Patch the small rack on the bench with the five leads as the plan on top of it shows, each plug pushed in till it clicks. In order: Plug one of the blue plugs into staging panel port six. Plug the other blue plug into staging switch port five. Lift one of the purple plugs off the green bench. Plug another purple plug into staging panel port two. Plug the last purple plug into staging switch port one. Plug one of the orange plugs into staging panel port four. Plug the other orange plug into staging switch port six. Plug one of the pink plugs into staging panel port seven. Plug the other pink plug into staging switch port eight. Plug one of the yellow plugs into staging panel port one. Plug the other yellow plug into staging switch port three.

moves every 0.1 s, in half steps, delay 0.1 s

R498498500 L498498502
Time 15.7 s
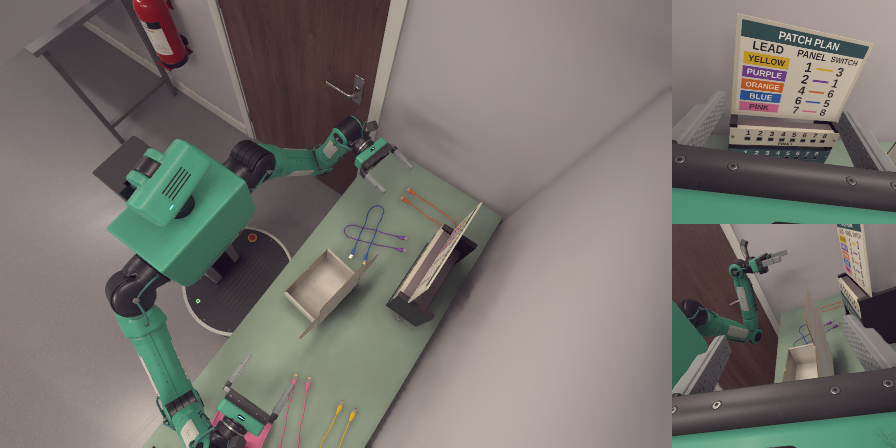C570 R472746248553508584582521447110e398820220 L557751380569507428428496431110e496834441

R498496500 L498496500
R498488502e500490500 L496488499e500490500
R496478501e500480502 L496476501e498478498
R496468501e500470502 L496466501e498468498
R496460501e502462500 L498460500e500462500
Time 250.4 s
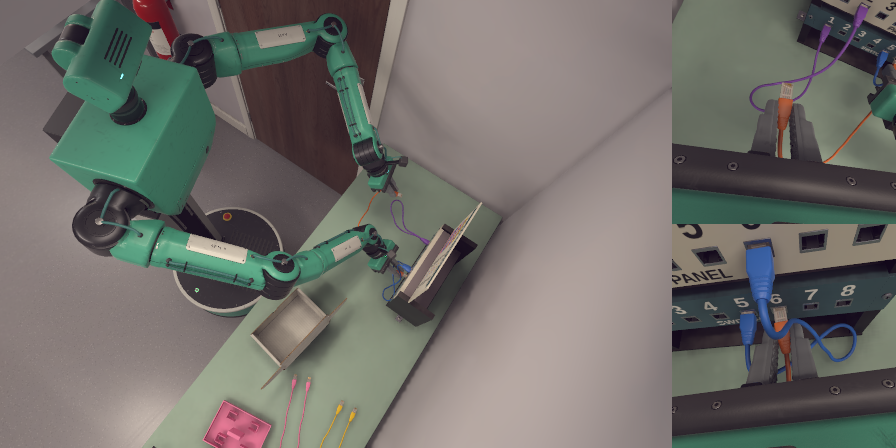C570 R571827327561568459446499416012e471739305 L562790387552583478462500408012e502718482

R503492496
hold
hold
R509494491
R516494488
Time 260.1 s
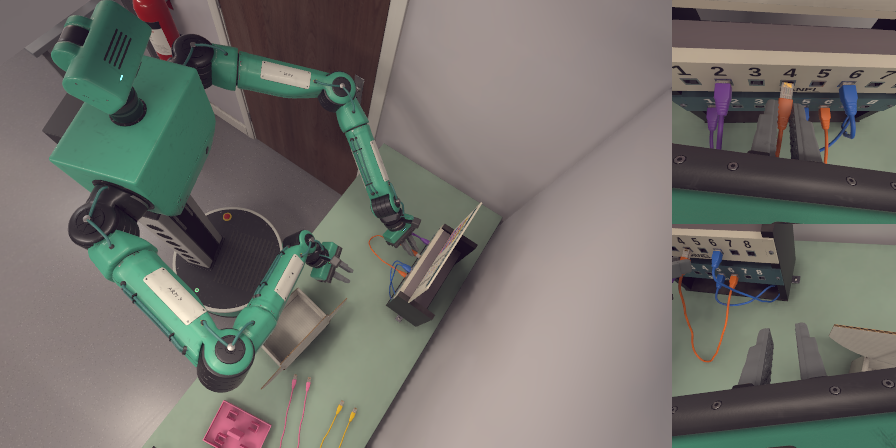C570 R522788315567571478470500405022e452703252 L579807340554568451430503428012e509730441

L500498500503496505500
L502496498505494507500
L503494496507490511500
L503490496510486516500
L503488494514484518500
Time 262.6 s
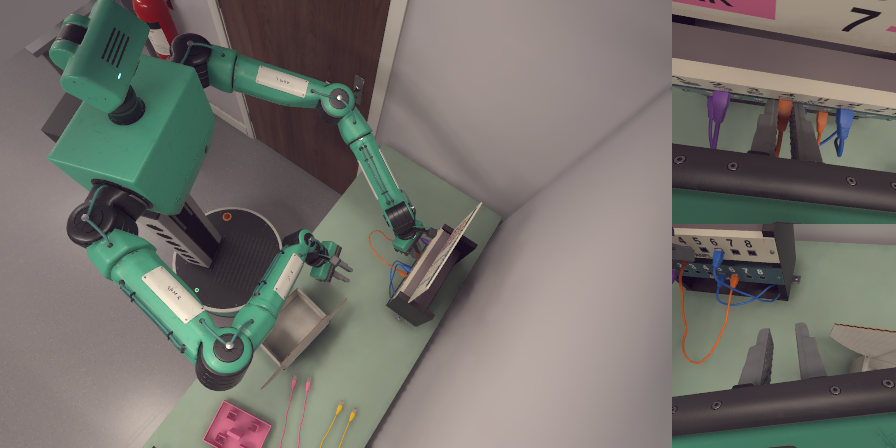C570 R522787315567571478470500405022e452703253 L582806337544584468441501420013e508726425

L505498495e500496498
L498498500
L496498501
L494500501
hold
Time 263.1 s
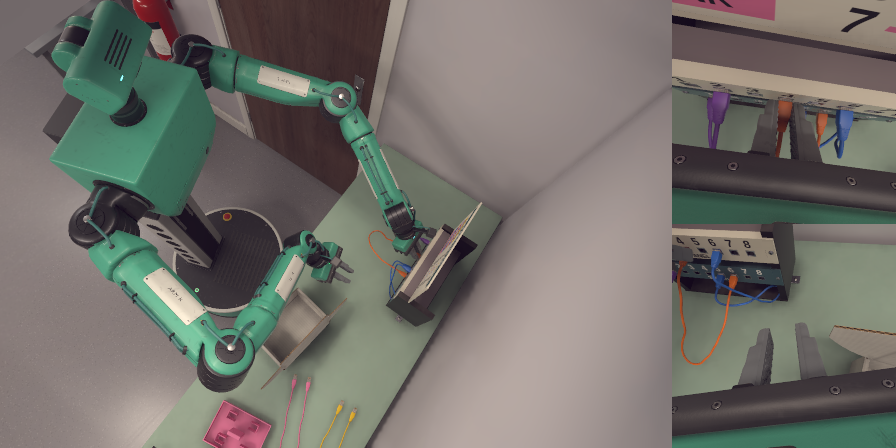C570 R523788314567571478470500405022e452703252 L582806337545583467441501420012e509724428

hold
hold
hold
L494498501500500502511
hold
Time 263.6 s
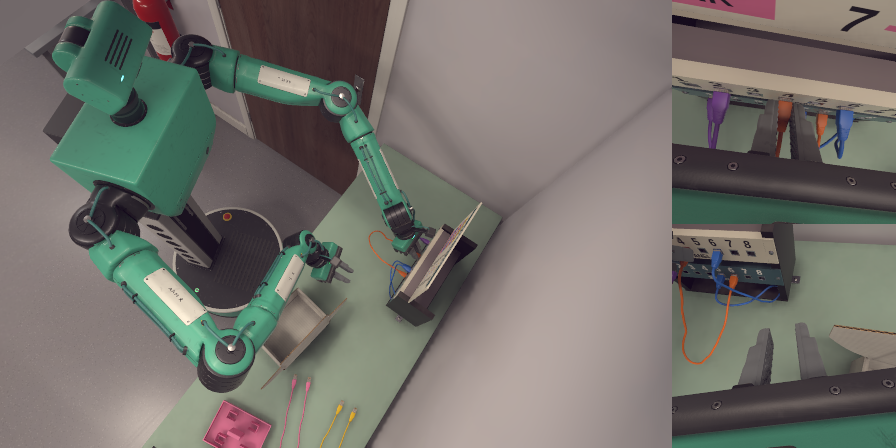C570 R523788314567571478470500405022e452703252 L581806337545583467441500419023e509724428

L496498501500500500500
hold
R497488495500500498513 L493486507
R494470483499500494500 L484468512
R490450470495500489500 L473450518
R487434462494498483500 L464436525
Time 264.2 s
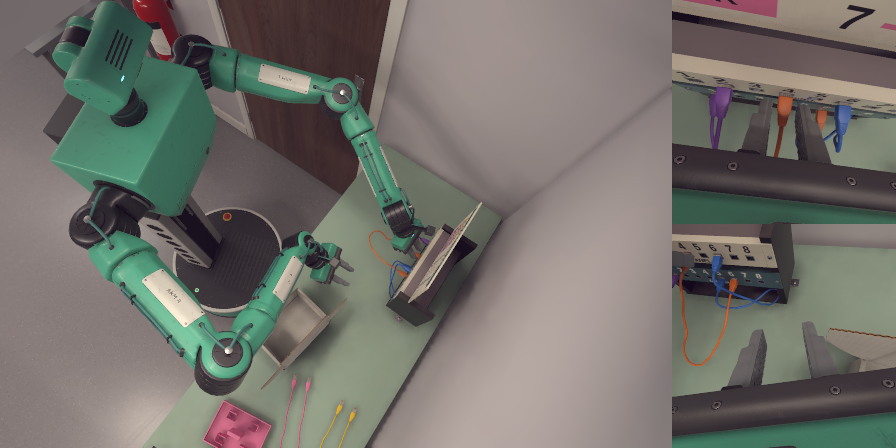C570 R522782311570567477470500405035e448700249 L578800339545583467441501419023e510719433

R488424456495498479500 L459434535491488505500
R489416450493498475500e447468458 L455440544475468517500e502470573
R489414450492498473500 L459452551462452525500
R488418454491498475500 L467466552455442530500
R490424456493498477500 L469480550451438534500
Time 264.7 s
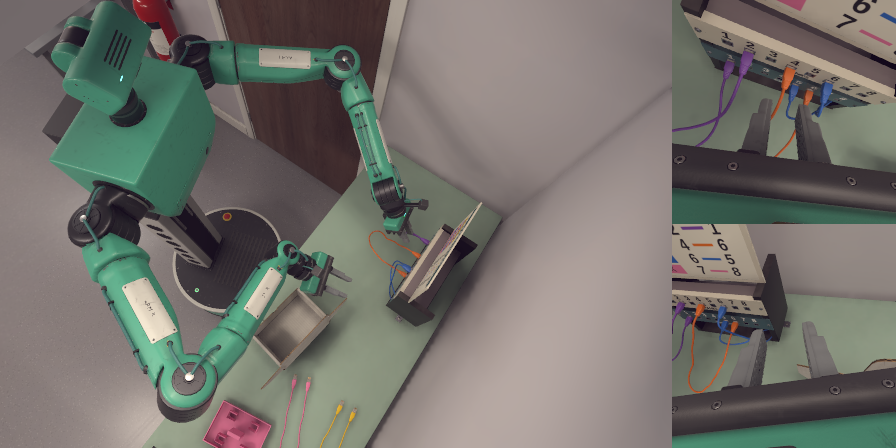C570 R518760297584548475472500404035e433692237 L568786351544581461472471408023e510713455

R489430460495498479500 L473486547451436534500
R489436464495498481500 L473488547451436532500
R491442466496500483500e455486478 L476488543451438532500
R490450470498500488500 L478488543451438532500
R491454475 L478488543451436532500
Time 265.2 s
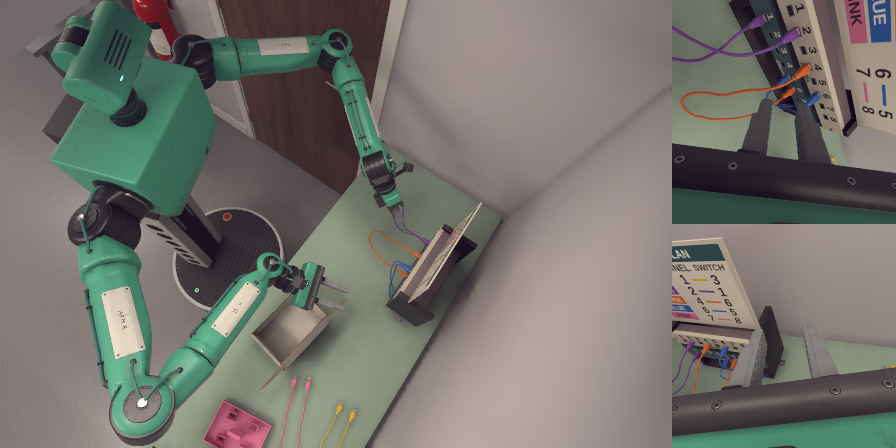C570 R516744288591534475473500404035e418689230 L563782362545575452532436430023e504724476

R493460479498500498500 L478488541451436532500
R493468481 L478488541451438532500e465538548
R494478487 L480488542451438532500
R497490495 L480488542451438532500
R498496500 L480490544453440530500
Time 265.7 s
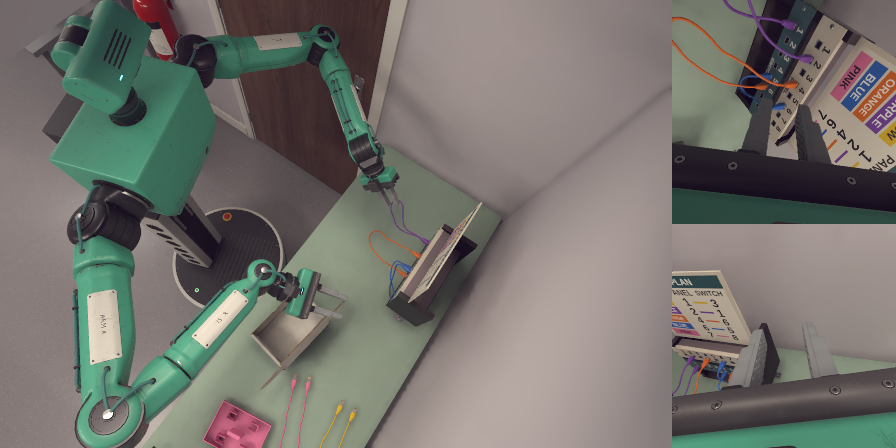C570 R515736283591532475473500404035e411687227 L557779375554566448579438503023e493735490

L482488544455442530500
L480488542458446526500
L480490540462452525500
L482490540464456523500
L483490538467458522500
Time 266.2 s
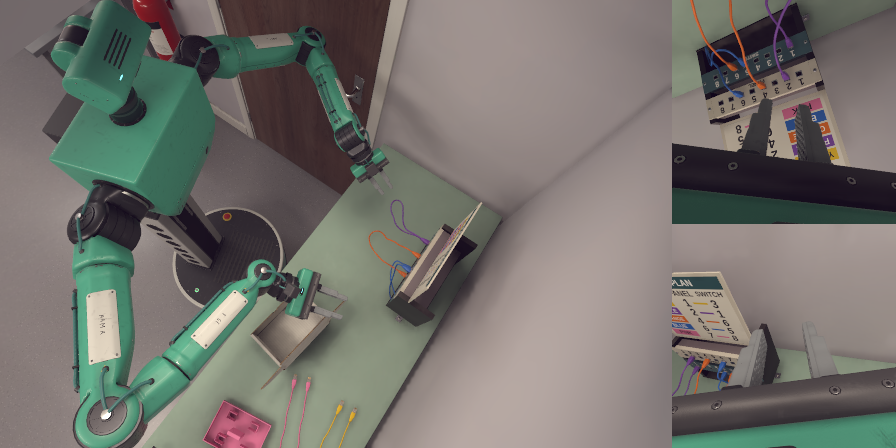C570 R515736283591532475473500404035e411686227 L553777386561563452577469556023e483744499

L481492538471460520500
L481490536473464518500
L481490536480472513500
L481492538487480508500e480490528
L481492536491490505500e480484529
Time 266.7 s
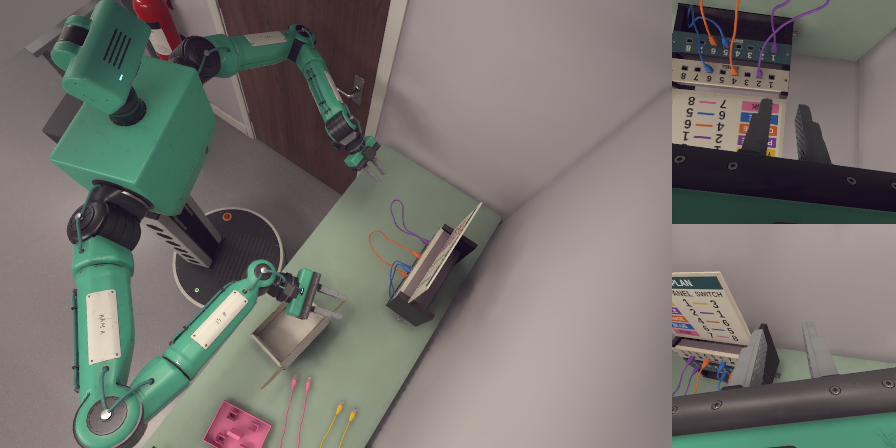C570 R515736283591532475473500404035e411687227 L548775396565562457557497582023e475746506

L483492532496496501500e480484528
L487494522
L492496511
hold
hold
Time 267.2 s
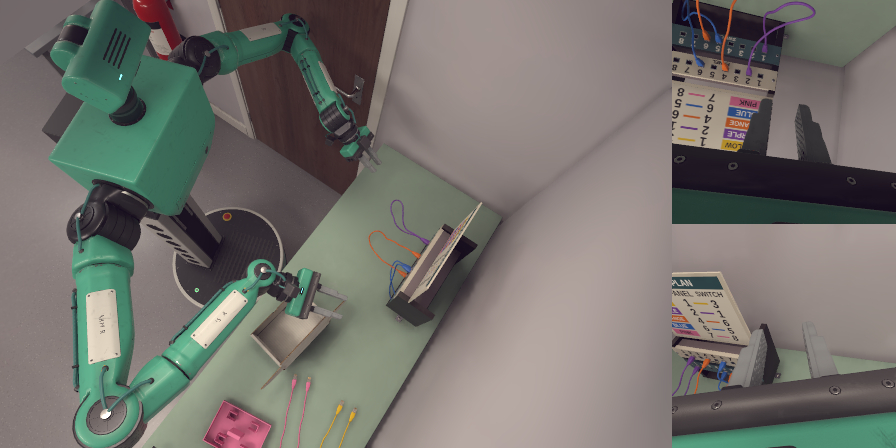C570 R515736283591532475473500404035e411686227 L545773402566562458554500584023e472743511

hold
hold
hold
L498498500
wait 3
B501496498
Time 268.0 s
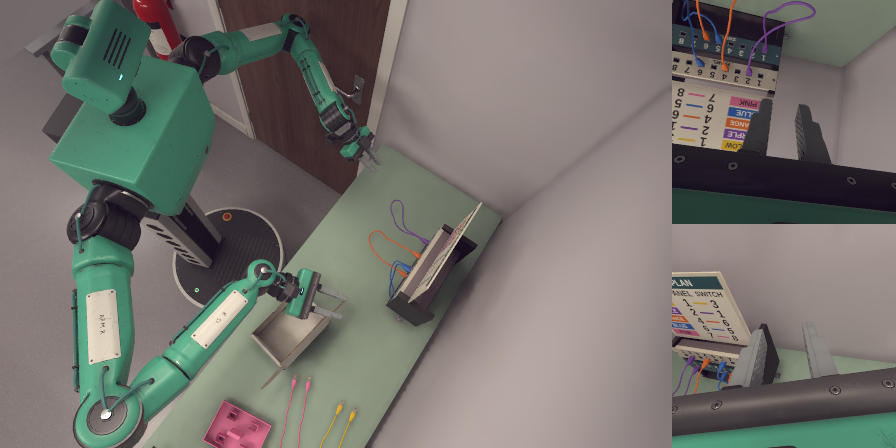C570 R515736283591532475473500404035e411686227 L546773402566562458554500584023e472743511

B503483491
B505468482
B507458477
R493504479502500498500 L494494483502500500500 B507456476
L497496495 B506463479
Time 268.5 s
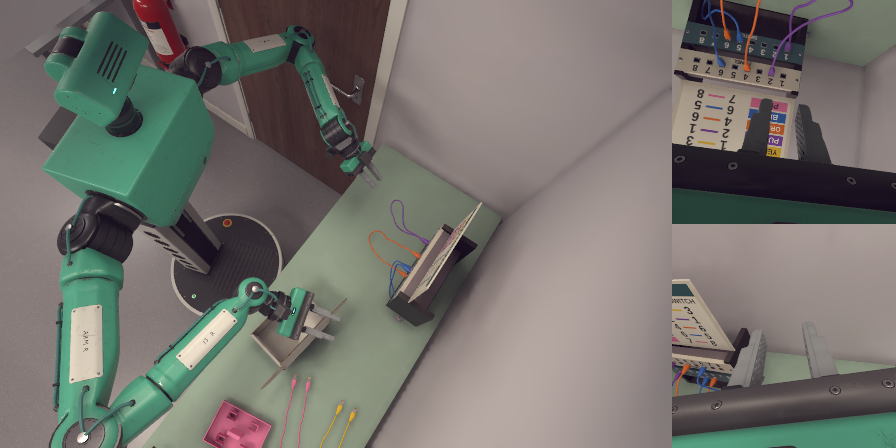C570 R506737256589532469467500406035e398687208 L544773373563562453559500580023e479743487

B504479488
hold
hold
hold
hold
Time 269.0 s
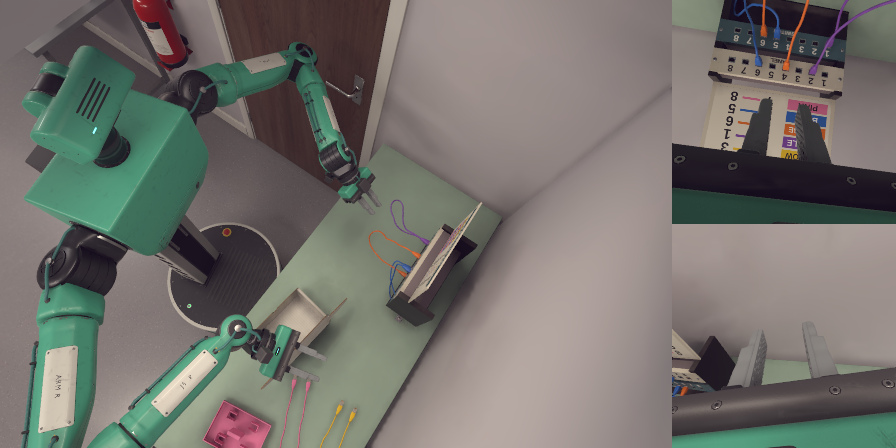C570 R503735252589532467465499406035e395686203 L544774368562562452561501579023e479742481

hold
hold
hold
hold
hold
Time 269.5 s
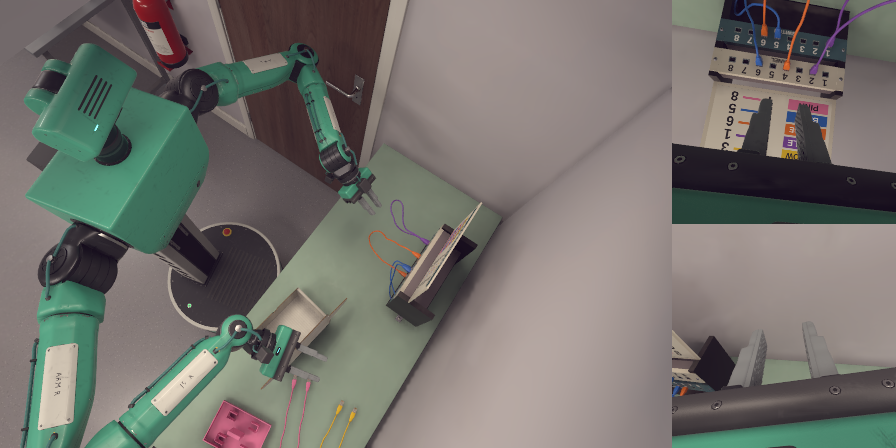C570 R502736248589532467465500406035e394687202 L544773364562562452561500579023e480743480

hold
hold
R499502494504502499500
R503504490512508498500
R506504489520514499500
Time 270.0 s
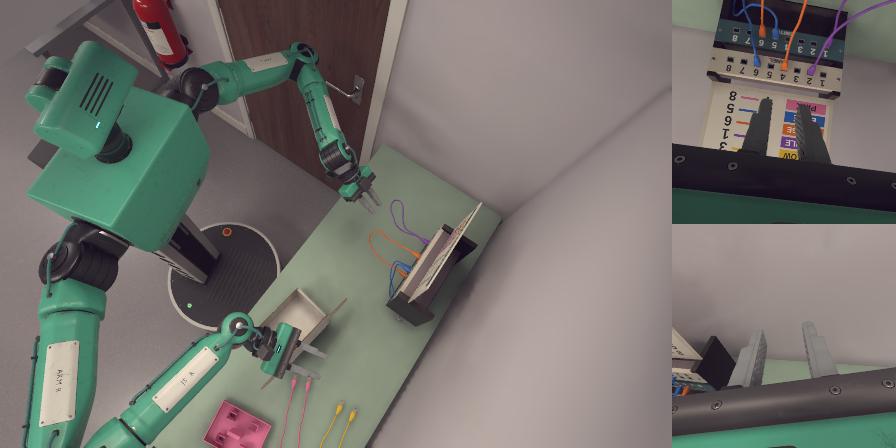C570 R503737248589532466464503407035e395687203 L544773365562562452561500579023e480743480

R508508485527518498500
R513512480533522494500
R514516474541530494500
R514520472549536493500
R514524470556540492500e516536500
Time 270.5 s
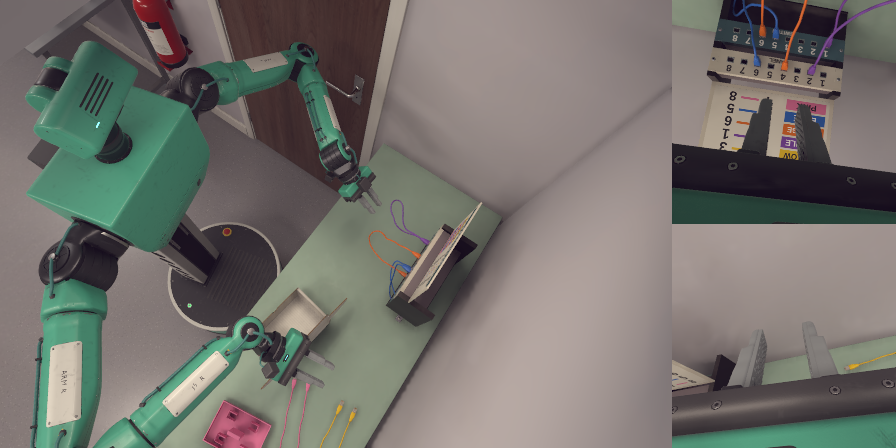C570 R507740242582540459445533423035e398692203 L544773365562562452561500579023e480743480

R513528467560546490500e518540502
R511532465566554489500e518540502
R508536469568558487500e516542502
R504542470572564488500e518544504
R500548474574570488500e517548506
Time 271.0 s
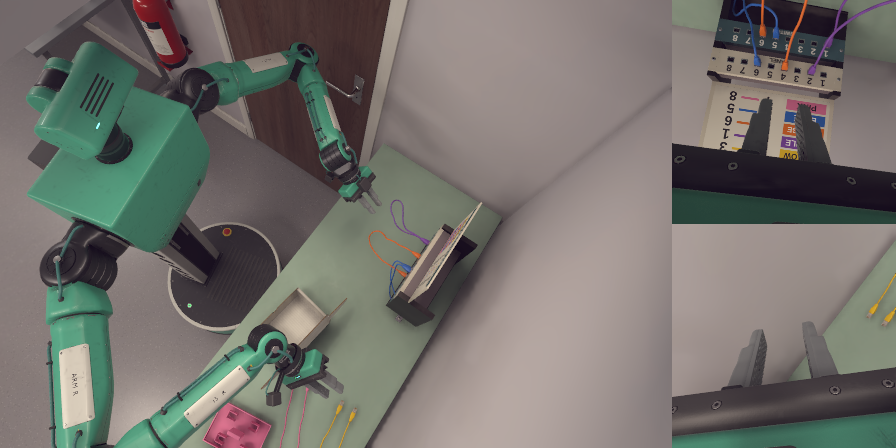C570 R510750233564561453428569491035e402703203 L544773365562562452561500579023e480743480

R495550477576576490500e513554506
R490552483578582493500e513556508
R486552488575586494500e513554510
R481554491575590498500e507556509
R478552497572592504500e505560511
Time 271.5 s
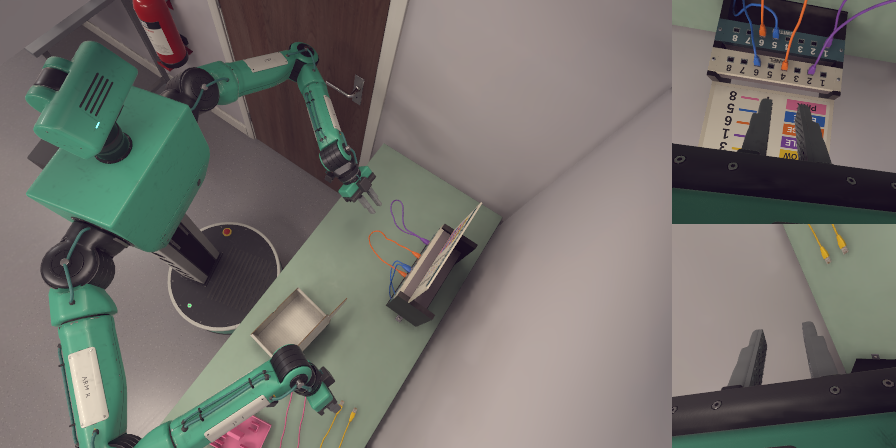C570 R508766228535589472474538589035e403718205 L544773365562562452561500579023e480743480

R475548503570592508500e501554510
R473546506567594511500e500556512
R473538506564590517500e494554511
R473534508561586523500e494552513
R473528508557582526500e492554515
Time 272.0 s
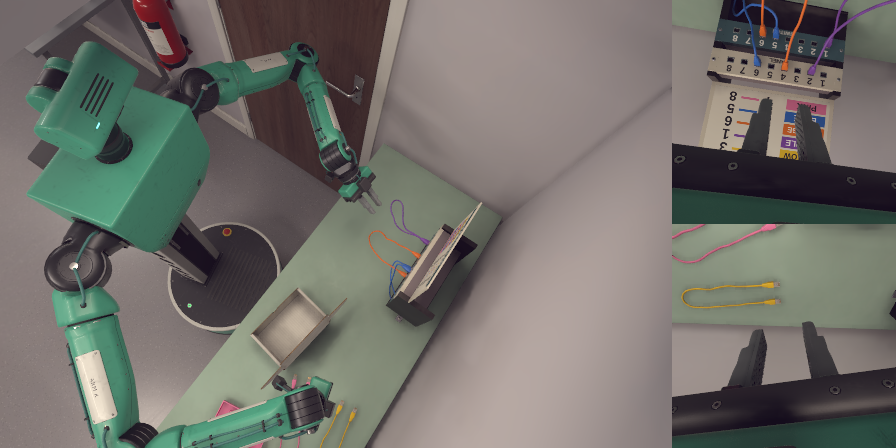C570 R502778229516598509549485586035e401733207 L544773365562562452561500579023e480743480

R473524506553576528500e490548513
R473518504550570529500e488544512
R475512503548564531500e490540513
R477510503544556530500e490536513
R480508499538548530500e492530511
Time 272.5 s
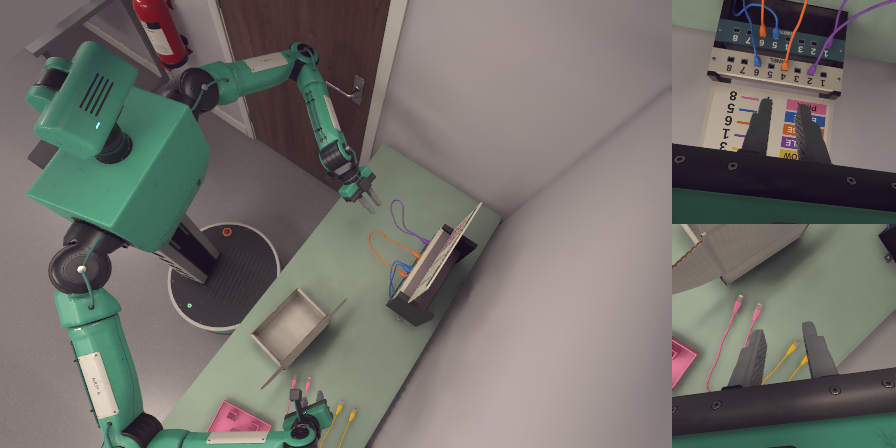C570 R495784230509585551596479518035e397745210 L544773365562562452561500579023e480743480

R482504498533540527500e492528511
R484502498527532522500e495524509
R486500498522524517500e495516507
R488500498516518512500e497512506
R492500499511510508500e501510506
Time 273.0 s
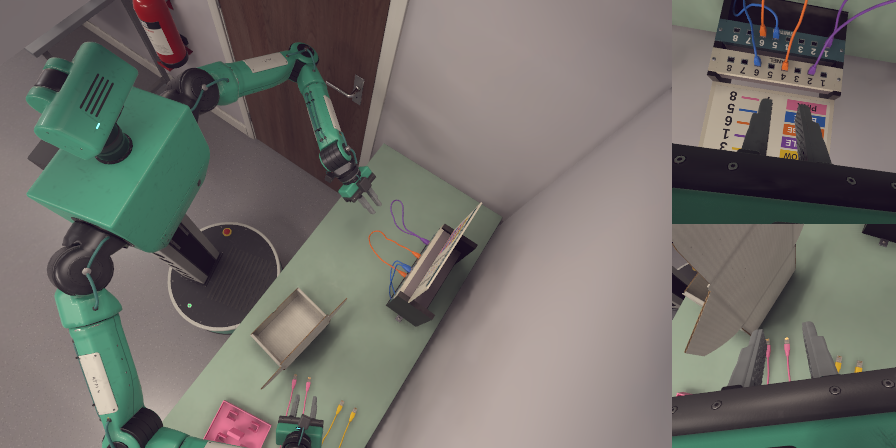C570 R491785229512572568599498486035e394750212 L544773365562562452561500579023e480743480

R496500499505504505500
hold
hold
hold
hold
hold
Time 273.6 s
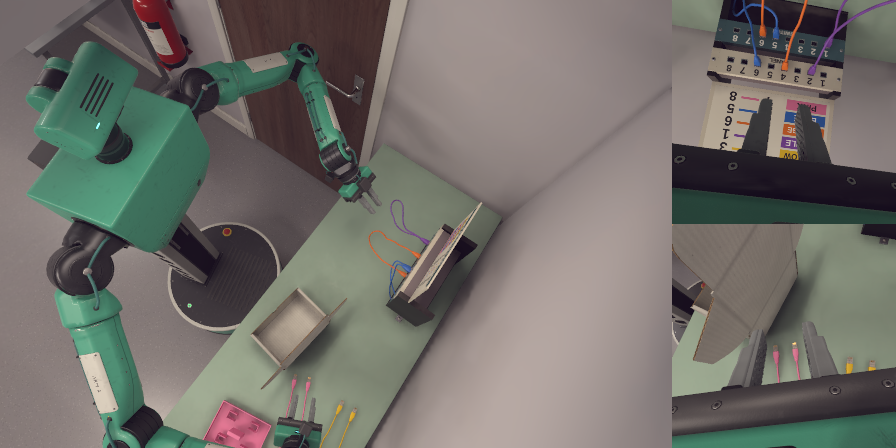C570 R491785229511571570599500484035e394751212 L544773365562562452561500579023e480743480

hold
R496496499
hold
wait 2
R498522502
R500548502
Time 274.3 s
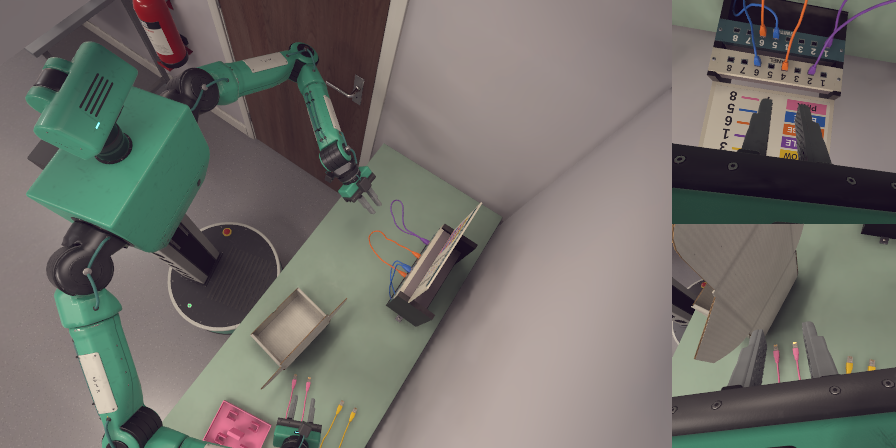C570 R491789229511571570599500484035e394751213 L544773365562562452561500579023e480743480

R500568502500502500500
R500578502
R498586502
R498586500498500498500
R500582502
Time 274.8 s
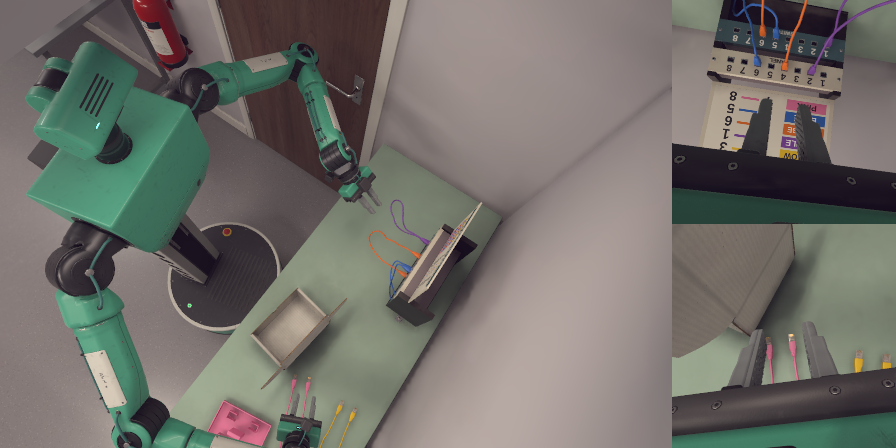C570 R491809229512571570599500483035e395759218 L544773365562562452561500579023e480743480

R500578502
R500568502
R498562502
R498554500
R498546502
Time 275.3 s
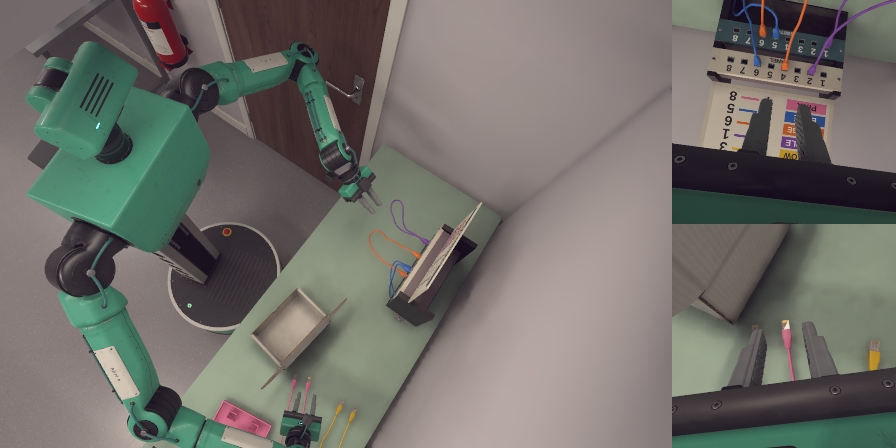C570 R491829229512571570599500483035e400764224 L544773365562562452561500579023e480743480

R498538502
R500532502
R500518500
hold
hold
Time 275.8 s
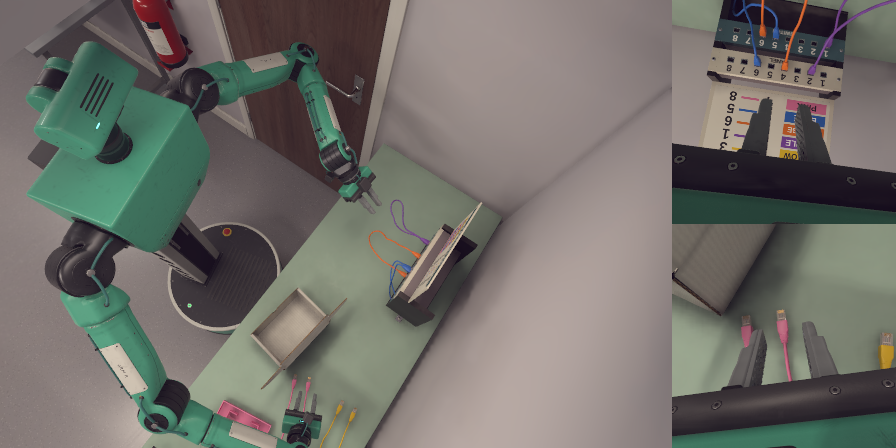C570 R491835229512571569599500483035e403766226 L544773365562562452561500579023e480743480

hold
R497506508
R496516514500502500500
R496520514
R498518512
R498516512
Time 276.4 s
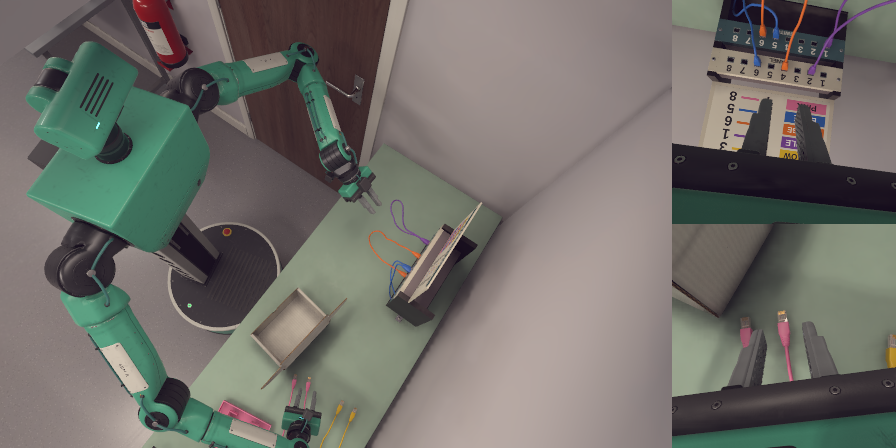C570 R491840231512571569598500483035e403768228 L544773365562562452561500579023e480743480

R496516512
R497516510
R497516510
R497516508
R497514506
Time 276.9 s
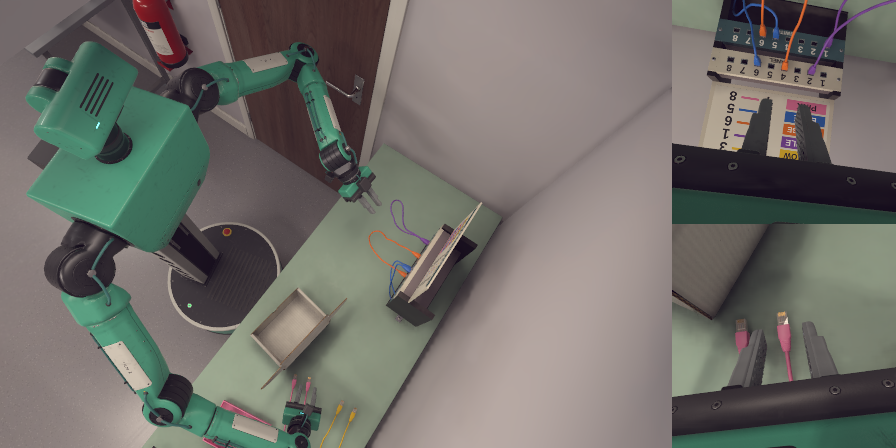C570 R491845234512571569598500483035e404770230 L544773365562562452561500579023e480743480

R499512506e515496506
R499512506e515496506
R498510502
R498508502
R498504502
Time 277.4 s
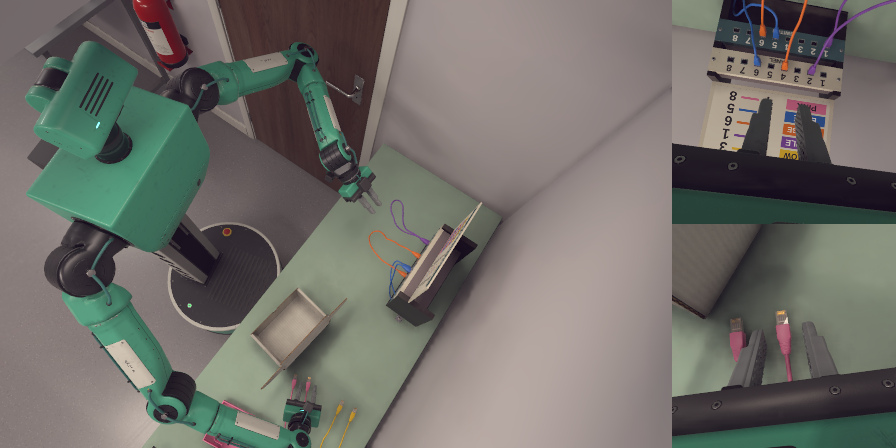C570 R491848235512571569598500483035e406770231 L544773365562562452561500579023e480743480

R498500502
hold
R498496500502500500464
hold
hold
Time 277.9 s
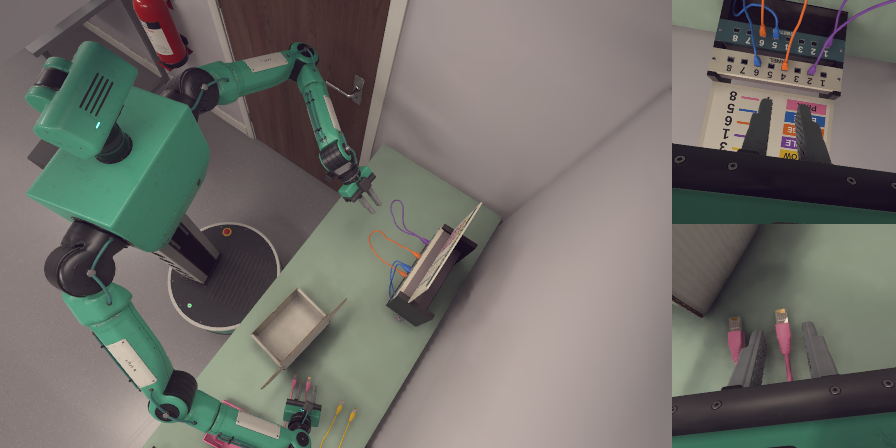C570 R491849235512570570598500483013e407770232 L544773365562562452561500579023e480743480

R498498502
hold
hold
R500474502
R502450502
R502430502
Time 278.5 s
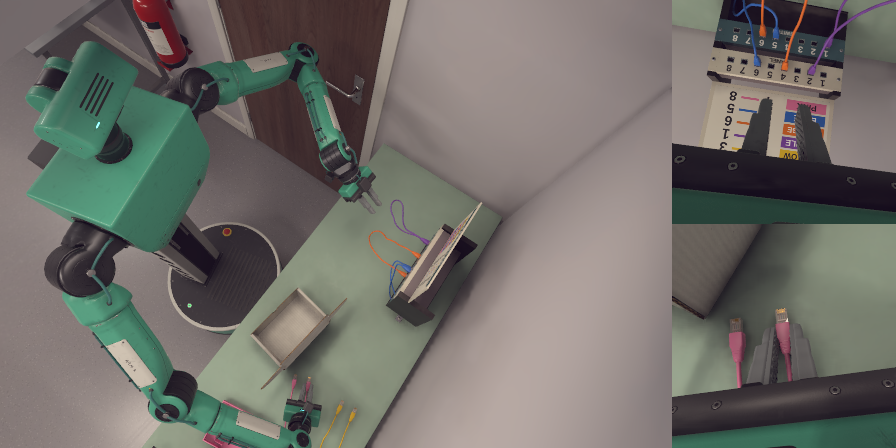C570 R491843235512571570598500483012e404769230 L544773365562562452561500579023e480743480

R501416504500500500500
R503398505498494502500
R503388505496486501500
R501382504494474503500e522450471
R497384504491462507500
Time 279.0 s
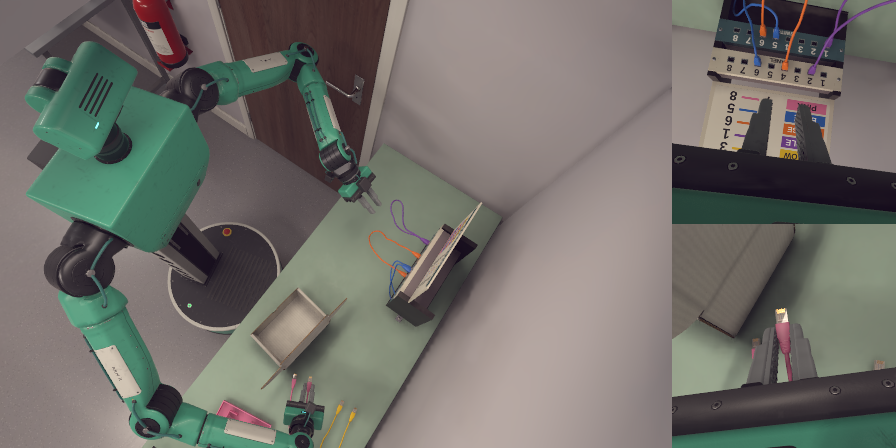C570 R492816236504573568600501493012e401761221 L544773365562562452561500579023e480743480

R498382502487456506500
R498384502487454506500
R498382500487450506500e563414484
R498386500485448506500e563392481
R498388498487448504500e558390488
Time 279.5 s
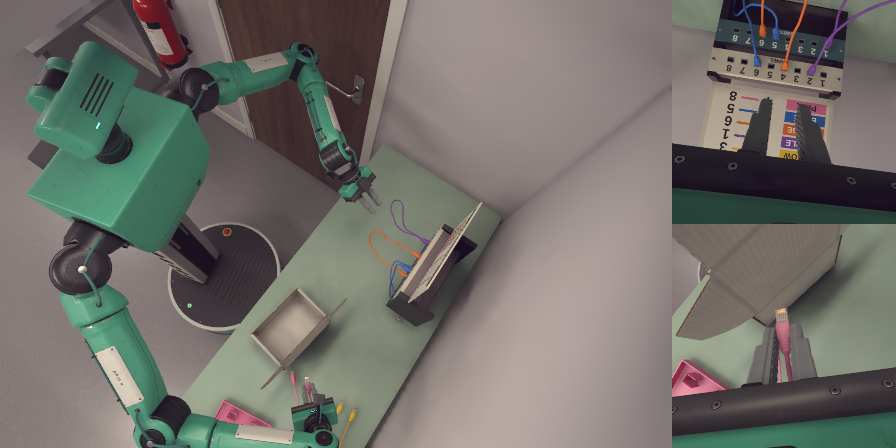C570 R493787236475580555594508532012e415740216 L544773365562562452561500579023e480743480

R498392498488448502500e555390496
R499392496488448502500e552380501
R501396496490448503500e547362509
R501398496490446503500e546354520 Le503506496
R503398496490446501500e542358532
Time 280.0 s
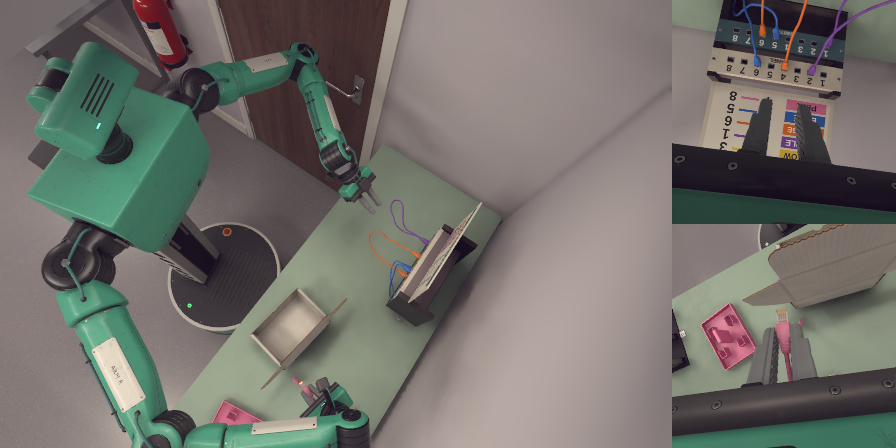C570 R493756234450584522563517576012e427704216 L544773365562562452561500579023e480743480

R505398495490446501500e538362544
R509398495492444503500e537374556
R520402499492442503500e539390568
R534410503494442503500e542406578
R550416505494442503500e547428585
